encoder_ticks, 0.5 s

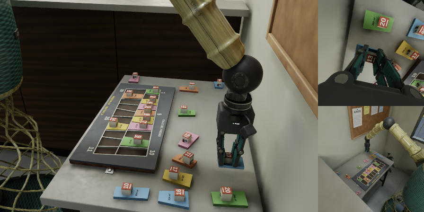R joints 125 16 -22 83 14 -42 74, 778 -581 73, -1 0 -100, -94 35 0, 23. Torso joints 662. Base. Camera 457 -1090 541, 22 84 -49, 97 -24 1
3465,2236,1796,2992,2205,1575,2890,23,662,0,0,2048

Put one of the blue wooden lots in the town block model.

3572,2180,1803,3239,2219,1706,2900,0,661,0,0,2048
